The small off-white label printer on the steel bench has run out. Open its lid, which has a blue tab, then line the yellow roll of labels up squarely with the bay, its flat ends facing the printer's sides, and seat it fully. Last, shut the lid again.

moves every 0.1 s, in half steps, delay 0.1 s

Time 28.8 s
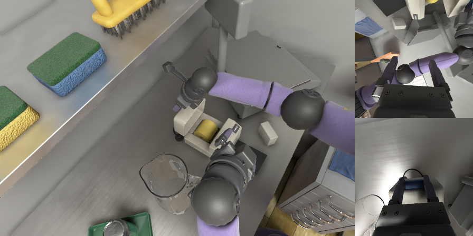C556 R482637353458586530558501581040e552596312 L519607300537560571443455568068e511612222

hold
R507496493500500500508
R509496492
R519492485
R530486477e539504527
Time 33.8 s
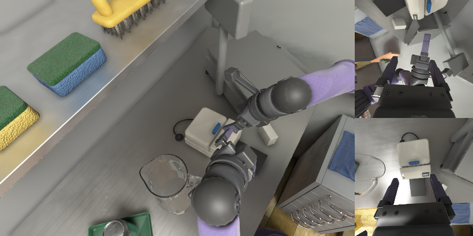C556 R519621326456585530558501581068e592592327 L519607300537560571443455568068e511612222

hold
hold
hold
hold
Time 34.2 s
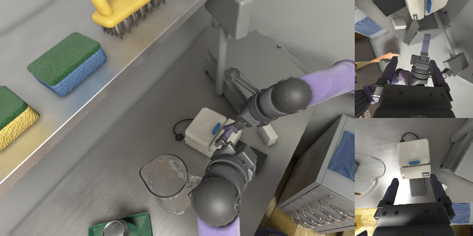C556 R519621326456585530558501581068e592592327 L519607300537560571443455568068e511612222

hold
hold
hold
hold
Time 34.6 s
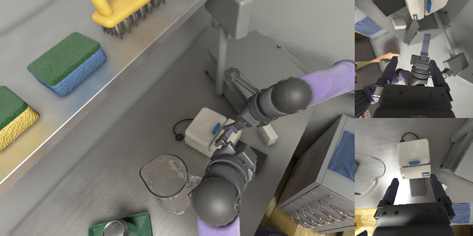C556 R519621326456585530558501581068e592592327 L519607300537560571443455568068e511612222

done
